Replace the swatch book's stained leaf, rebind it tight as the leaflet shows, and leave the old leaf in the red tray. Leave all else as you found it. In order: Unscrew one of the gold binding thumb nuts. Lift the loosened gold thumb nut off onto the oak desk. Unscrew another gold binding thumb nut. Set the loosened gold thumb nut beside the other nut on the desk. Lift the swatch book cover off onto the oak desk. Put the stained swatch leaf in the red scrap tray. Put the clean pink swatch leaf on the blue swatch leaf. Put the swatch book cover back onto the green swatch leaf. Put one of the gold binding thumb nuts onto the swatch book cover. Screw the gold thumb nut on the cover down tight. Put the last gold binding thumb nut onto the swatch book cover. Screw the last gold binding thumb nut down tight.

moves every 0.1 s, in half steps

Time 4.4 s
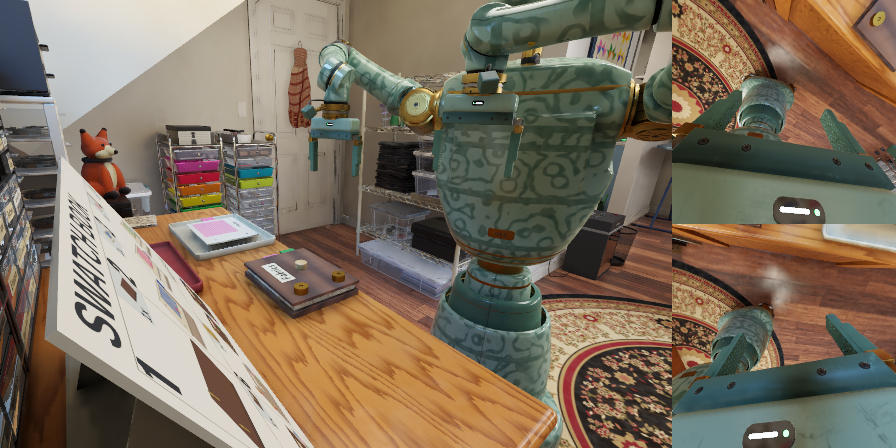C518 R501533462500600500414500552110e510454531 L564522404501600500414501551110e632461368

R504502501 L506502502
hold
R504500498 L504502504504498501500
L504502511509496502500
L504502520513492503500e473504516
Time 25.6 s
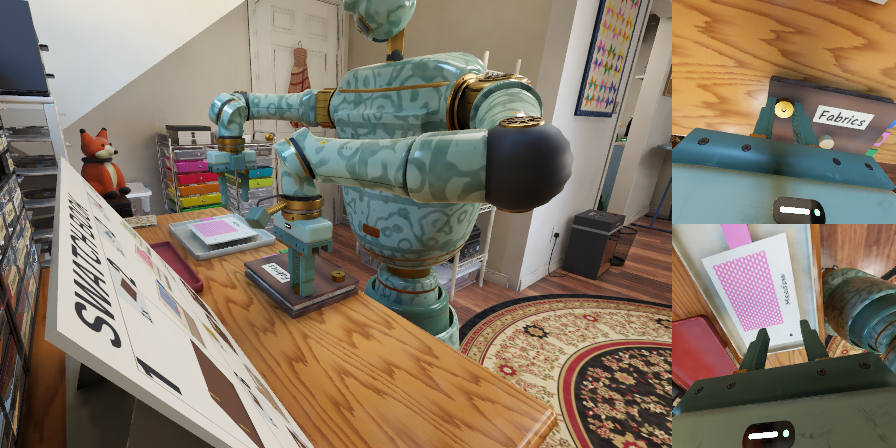C518 R438554463500600500579500562044e426492535 L490569379499600499433500575024e549508338

L501500501503432500500
hold
hold
hold
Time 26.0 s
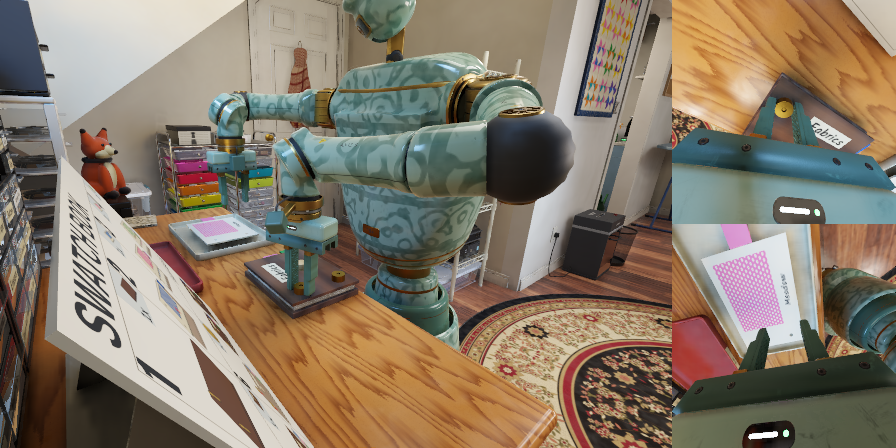C518 R438554463500600500579500562044e426492535 L490569379500600500414500551024e549507338

L501498501500546500510
L501498501500592500509
L500500500497612500500
L500500500497614500500e504526504
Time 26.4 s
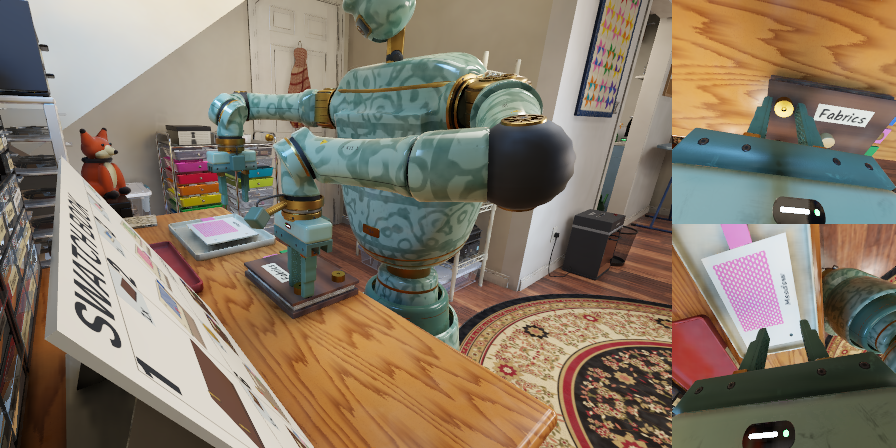C518 R438554463500600500579500562044e426492535 L490569380499600500452500588033e549509338

L500498500499614499500
L500500500499614499500
L500500500497614500500
L501500501497614500500
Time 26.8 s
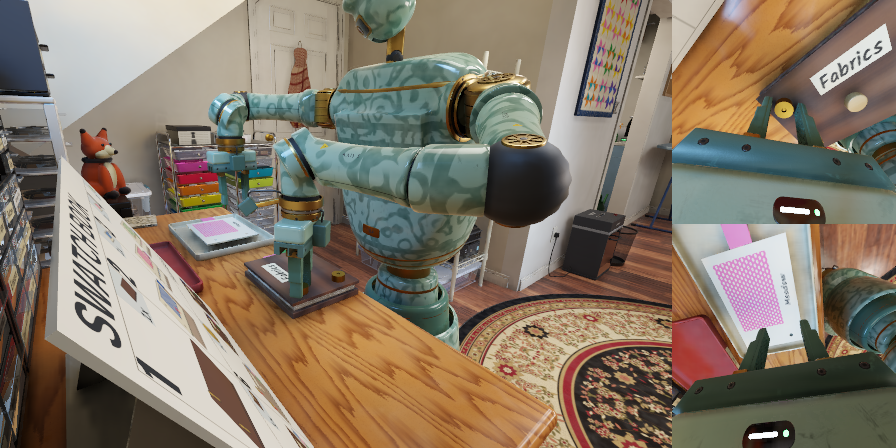C518 R438554463500600500579500562044e426492535 L490569380499600500534500594033e550514339

L501500501499614499500e503524505
L500498500499614499500
L500498500497614500500
L501500501497612500500
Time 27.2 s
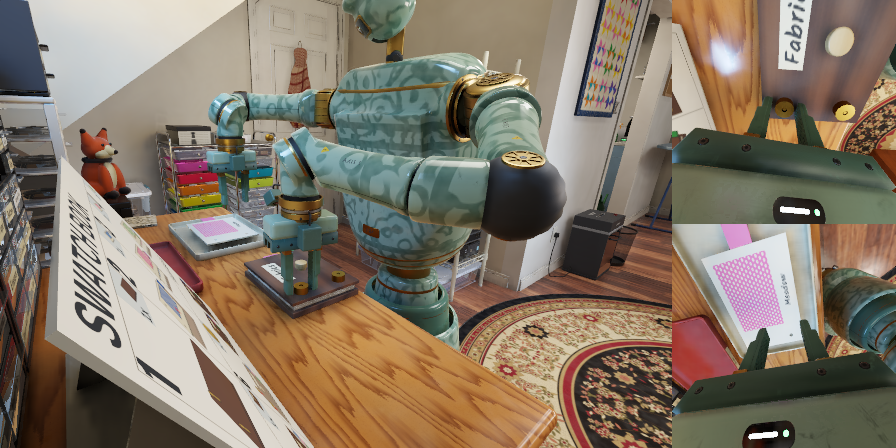C518 R438554463500600500579500562044e426492535 L490569380499600500593501538033e551518340

L503500500497612500500e503526508
L501500499499614499500
L500500500499614499500
L500500500497614500500
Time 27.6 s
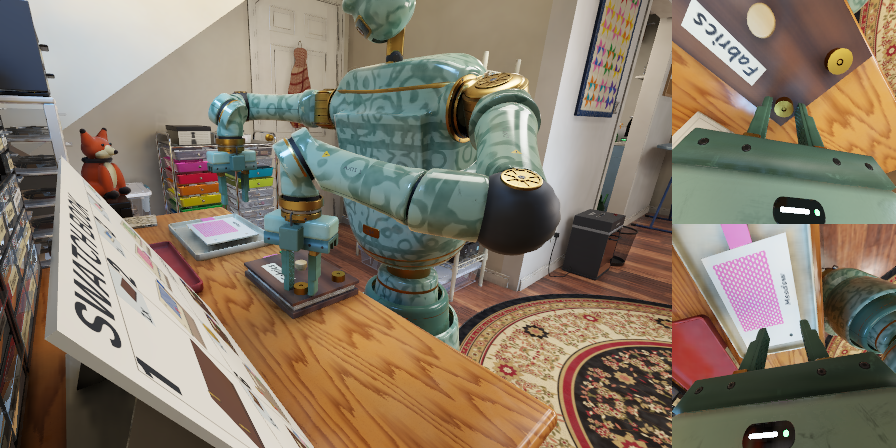C518 R438554463500600500579500562044e426492535 L490569379500600500590500456033e551523342

L501500501497614500500e504528511
L501498501499614499500
L501498501499612499500
L500500500497612500500e504526514
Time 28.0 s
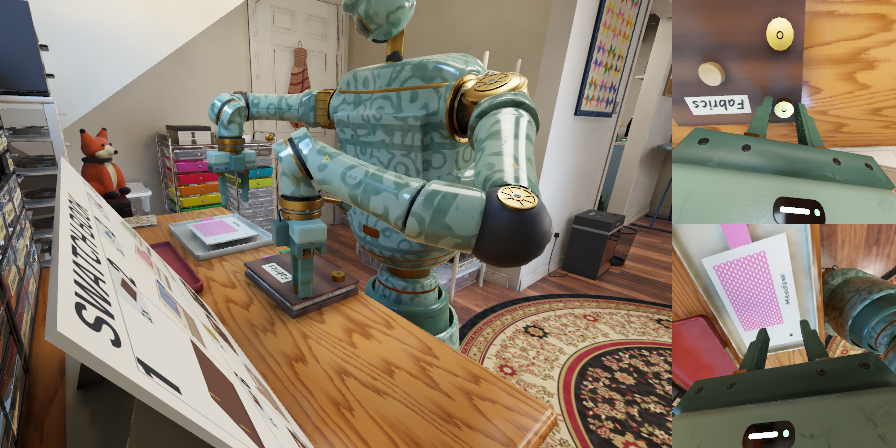C518 R438554463500600500579500562044e426492535 L490569380500600500528500404033e551528344

L500500500497614500500
L501500501499614499500
L501500501499612499500e501530517
L501500499499606499500
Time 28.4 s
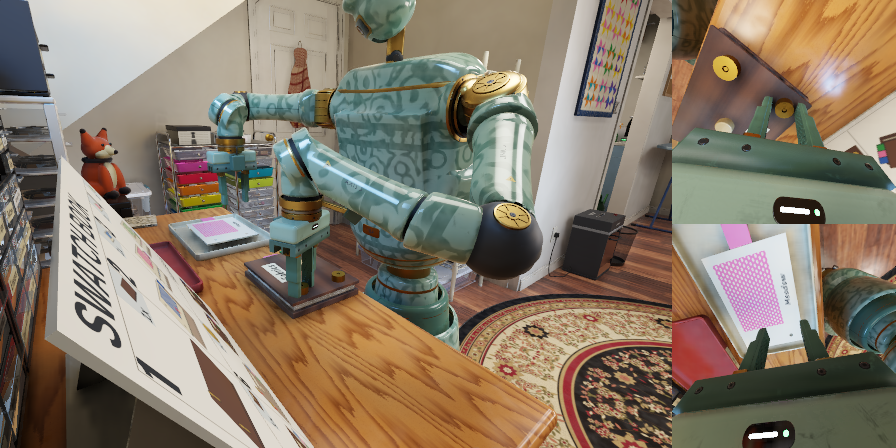C518 R438554463500600500579500562044e426492535 L490569380500600500456500410033e552533347

L500500500500568500500
hold
hold
hold
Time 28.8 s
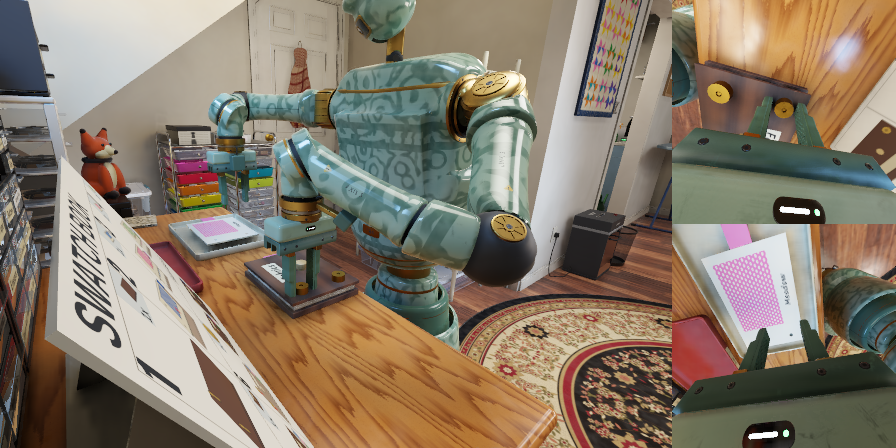C518 R438554463500600500579500562044e426492535 L490570380499600500425500434033e552536349

L503498500500500500467
hold
hold
hold
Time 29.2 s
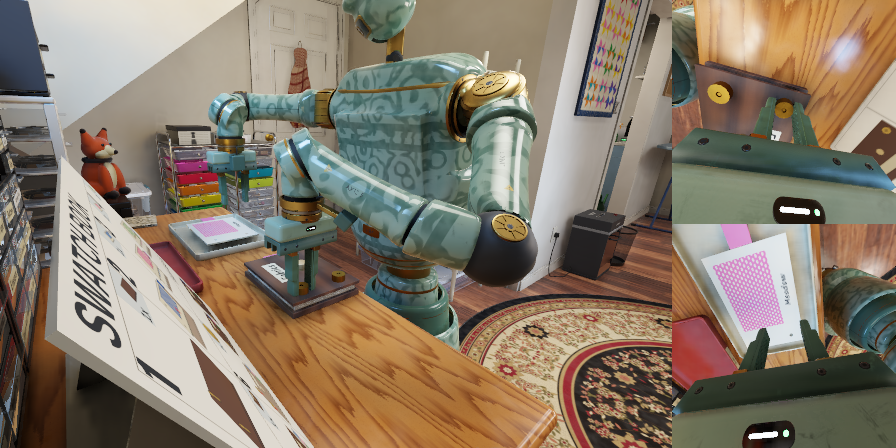C518 R438554463500600500579500562044e426492535 L490569380499600500424500435024e552536349

L500498500500474500500
L500498500500430500500
L500498500500398500500e498478487
L500498500501388501500
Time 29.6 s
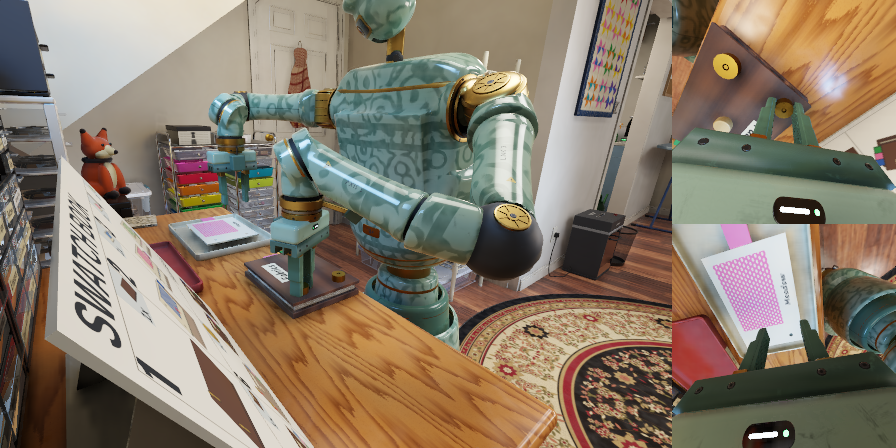C518 R438554463500600500579500562044e426492535 L490569380500600500469500405024e552533347

L500498500501386501500
L500498500501386501500
L500498500501388501500e498476487
L500498500501388501500
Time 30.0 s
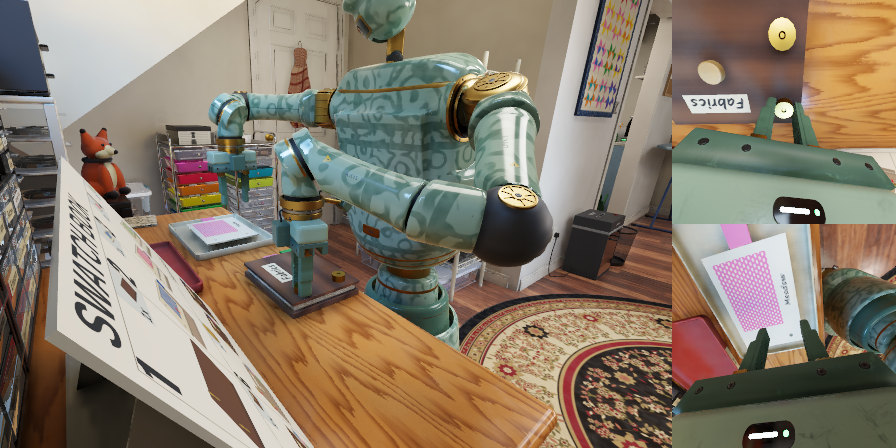C518 R438554463500600500579500562044e426492535 L490570380500600499549500413024e552527344

L500498500501386501500
L500498500501386501500
L500498500503386503500e499480492
L500498500503386503500
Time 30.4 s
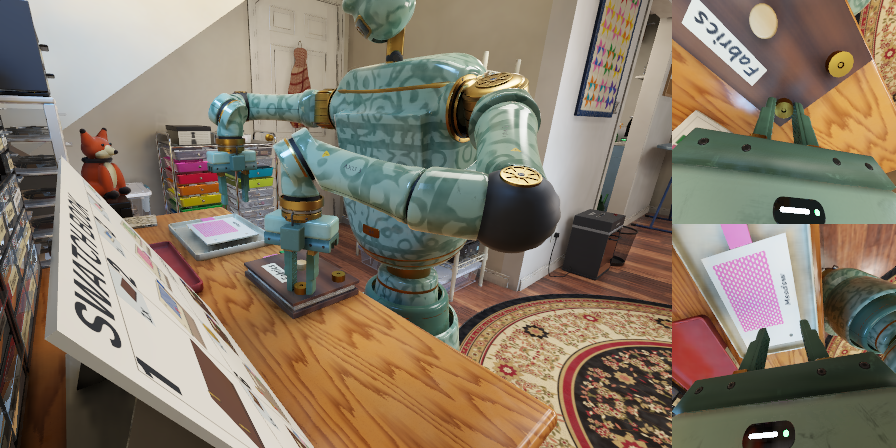C518 R438554463500600500579500562044e426492535 L490570380500600500598500479024e551522341

L500498500501386501500
L500496500501386501500
L500496500501386501500e498482496
L500496500501386501500
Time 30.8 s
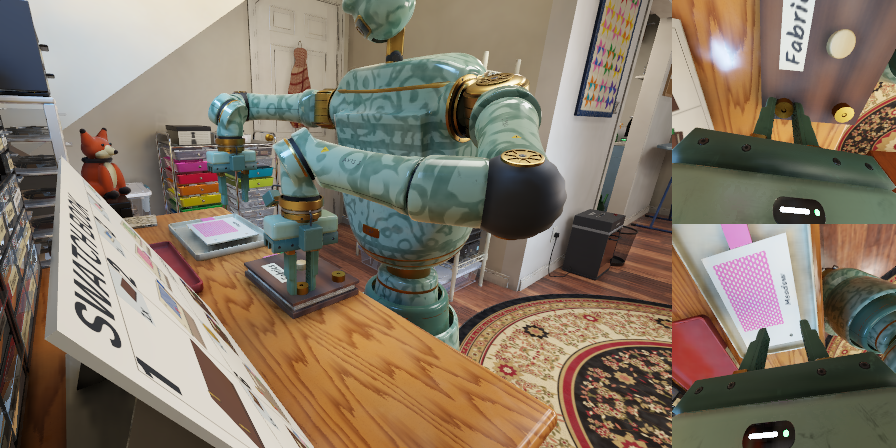C518 R438554463500600500579500562044e426492535 L490569380500600500581500559024e551517340

L500496500501388501500
L500496500501388501500
L500496500501386501500
L501496501501386501500e498484496
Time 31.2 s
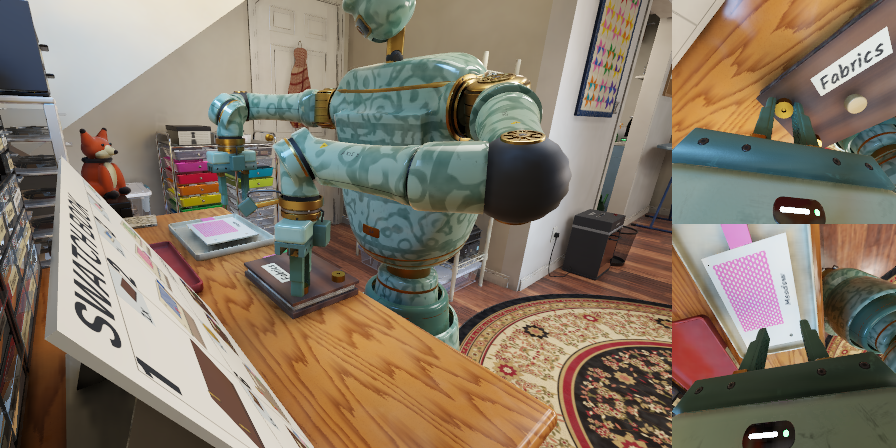C518 R438554463500600500579500562044e426492535 L490569379500600499511501599024e550512339

L501496501501386501500
L501496501503386503500
L500496503503386503500
L500496503501386501500
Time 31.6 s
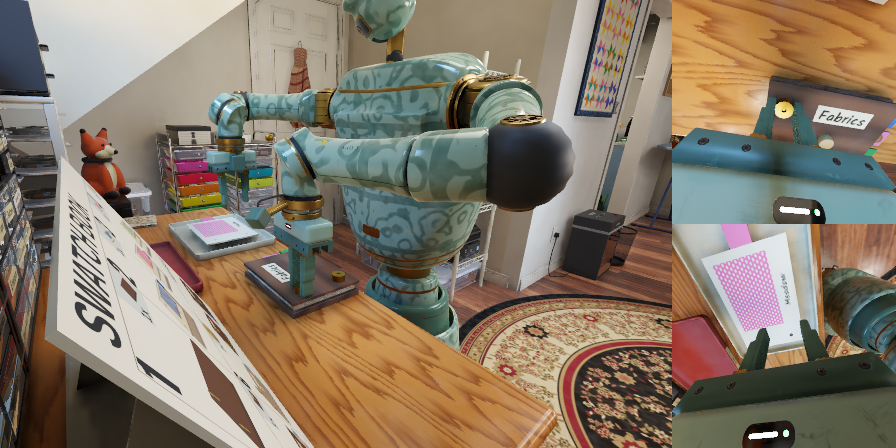C518 R438554463500600500579500562044e426492535 L490569379500600499433500574023e549508338

L500496503503412500500
L501498501501456501500
L501498501
hold
hold
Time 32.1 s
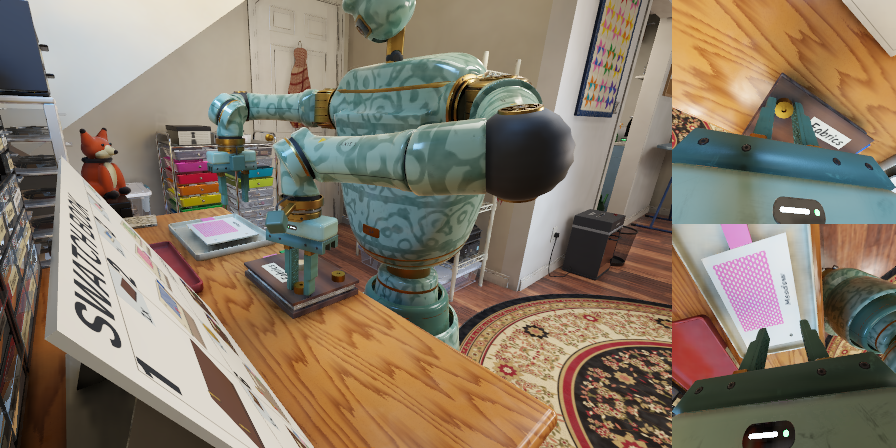C518 R438554463500600500579500562044e426492535 L490569379500600499414500551023e549506338

L501498501500548500510
L501498501500594500500e506522502
L500498500499612499500
L500498500499612499500
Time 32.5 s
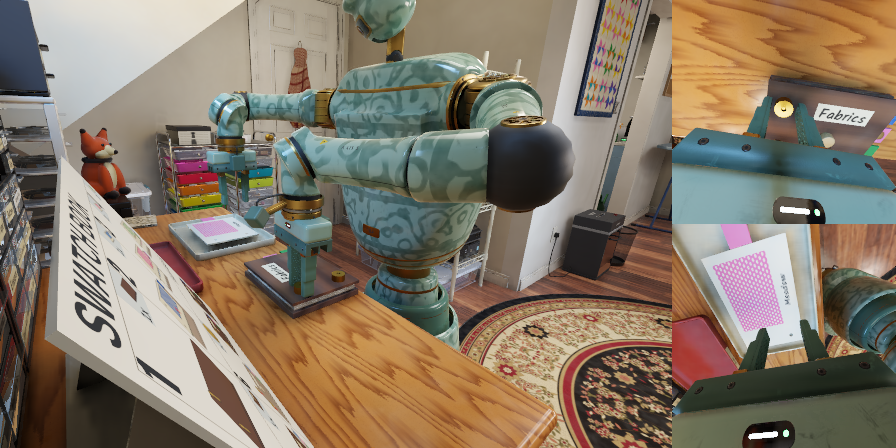C518 R438554463500600500579500562044e426492535 L490569380499600500444500583033e549509338

L500498500497614500500
L503500500497614500500
L500500500499614499500e504524504
L500500500499614499500
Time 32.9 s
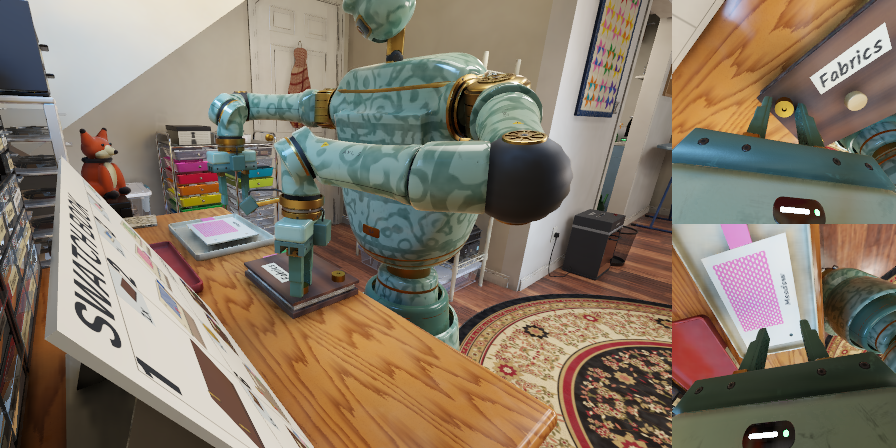C518 R438554463500600500579500562044e426492535 L490569380499600500534500594033e550513339

L501500501499614499500
L501498501497614500500
L501500501497614500500e503524508
L501500499497614500500
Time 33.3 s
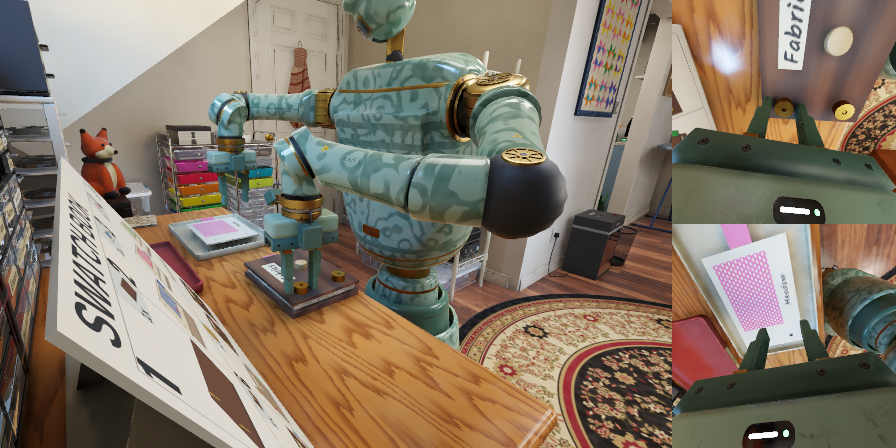C518 R438554463500600500579500562044e426492535 L490569380499600500593501537033e551518340

L501500499499612499500
L500500500499612499500e502524507
L500500500497614500500
L501500501497614500500
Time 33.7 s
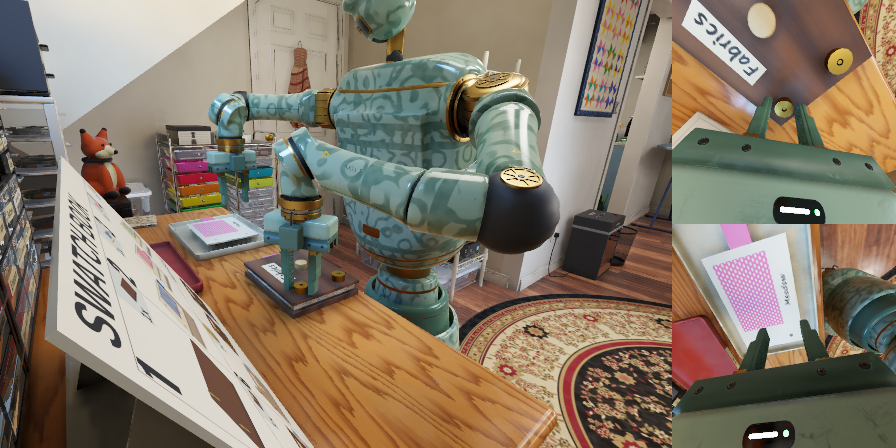C518 R438554463501600500579500562044e426492535 L490569380500600500594500466033e551523342

L501498501497614500500e502524510
L501498501499614499500
L500500500499612499500
L500500500499612499500e504528514
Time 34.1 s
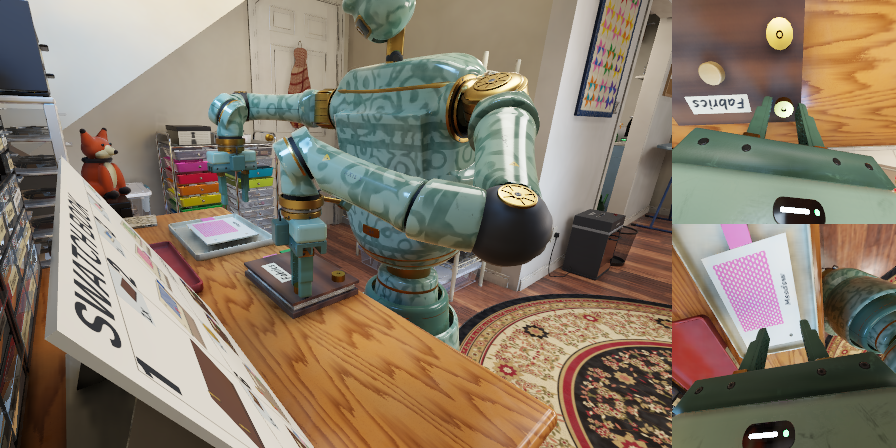C518 R438554463500600500579500562044e426492535 L490569380500600500528500404033e551527344

L503500500497614500500
L501500501497614500500
L500498500499614499500e501528517
L500500500499606499500
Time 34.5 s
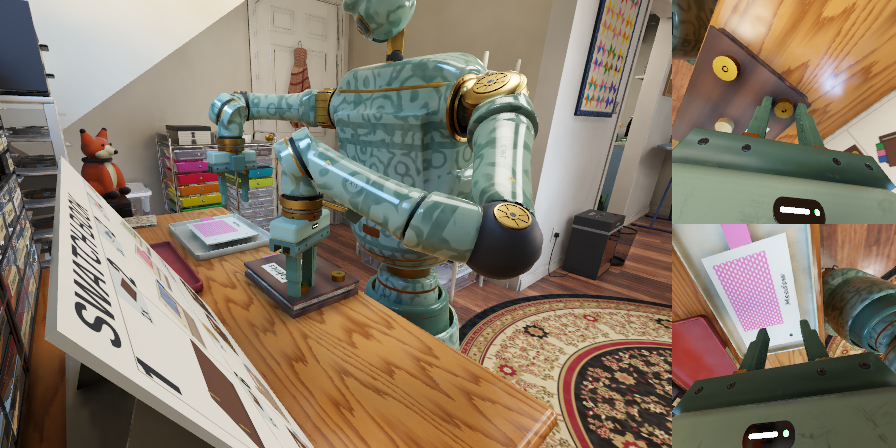C518 R438554463500600500579500562044e426492535 L490569380500600499447499415033e552533347

L501500501500566500500
L501500501500524500500
hold
hold
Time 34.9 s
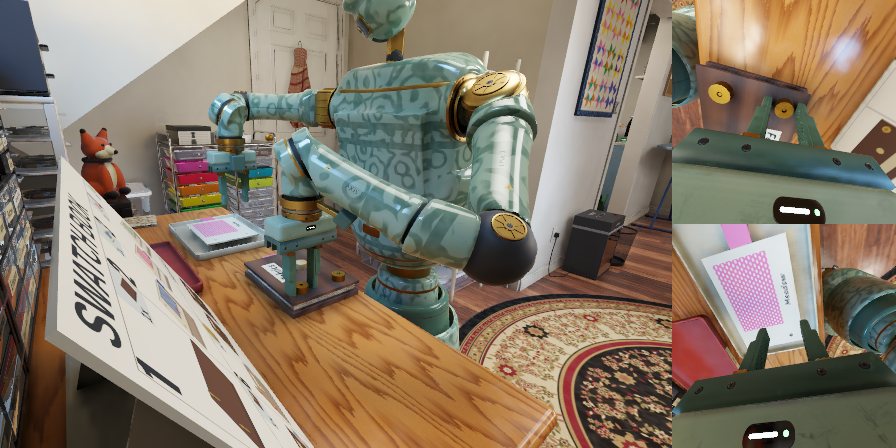C518 R438554463500600500579500562044e426492535 L490569380500600500424500435033e552536349

L500498500500500500467
hold
hold
hold
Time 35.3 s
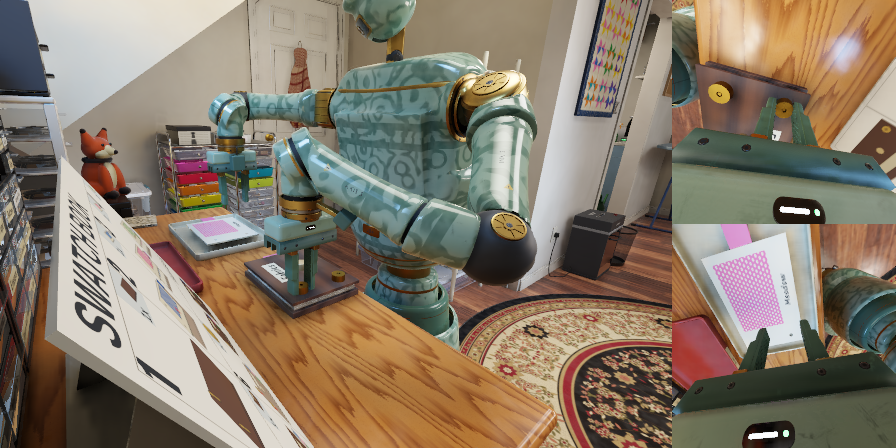C518 R438554463500600500579500562044e426492535 L490569380500600500424500435022e552535349

L501498499500492500500
L500498500500452500500
L500498500500410500500
L500498500501390501500e499476483
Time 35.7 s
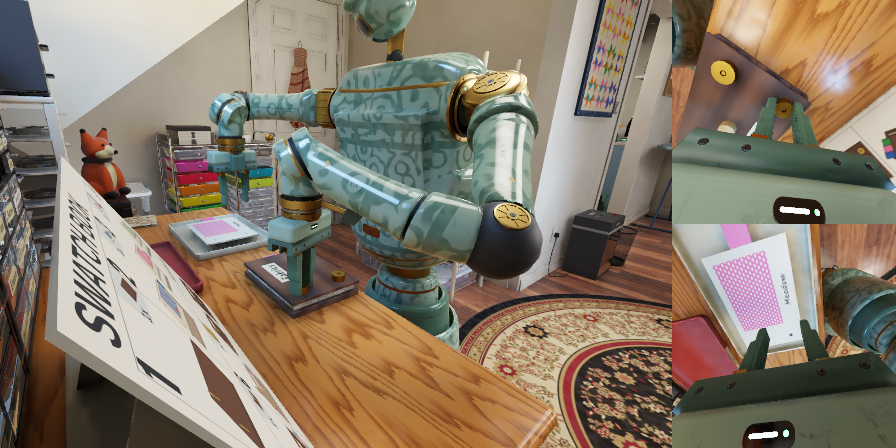C518 R438554463500600500579500562044e426492535 L490569380500600500450500413022e552532347

L500498500501388501500
L500498500501386501500
L500498500501386501500e499476489
L500498500501386501500
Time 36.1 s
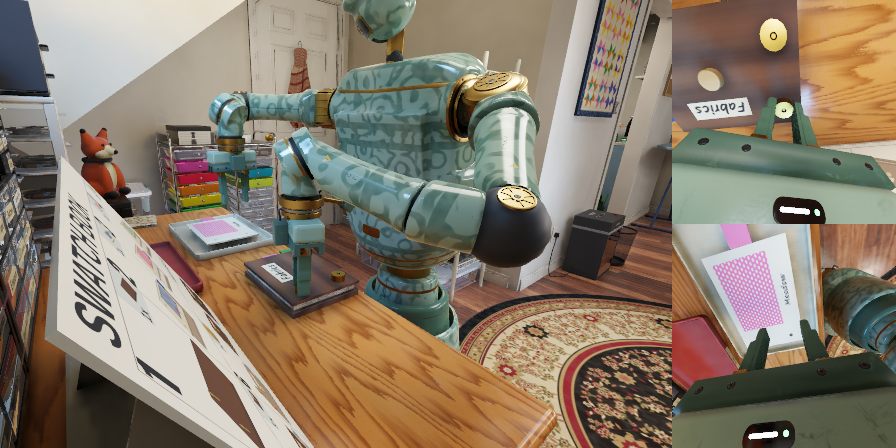C518 R438554463500600500579500562044e426492535 L490569380500600499540500408022e551527344

L500498500501386501500
L500498500501386501500
L500498500503386503500e501480490
L501498499503386503500
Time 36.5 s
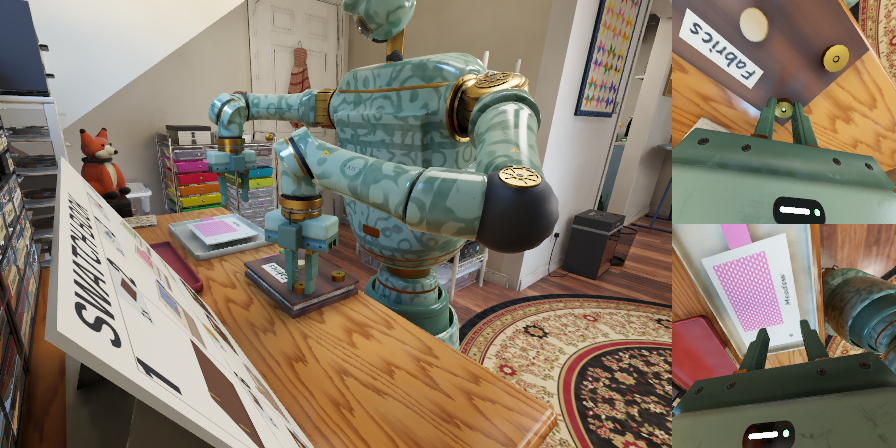C518 R438554463501600500579500562044e426492535 L490569380500600499595500469022e551522342

L501498499503386503500
L500498500501388501500
L500498500501388501500e500482494
L500498500503386503500
